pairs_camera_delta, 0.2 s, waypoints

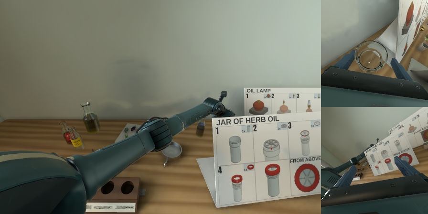R 503 185 62, -39 -40 83, 86 17 48, 110. L 368 53 675, 68 28 67, 54 42 -73, 100. Base. Head 30 30. Camera 500, 0 -87 -50

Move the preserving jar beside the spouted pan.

R: position x=+0 y=+0 z=+0 | L: position x=+5 y=+2 z=+5 rotation rx=+0.1 ry=+0.0 rz=-0.1 | base forward=+0 left=+0 turn_left=+0.0
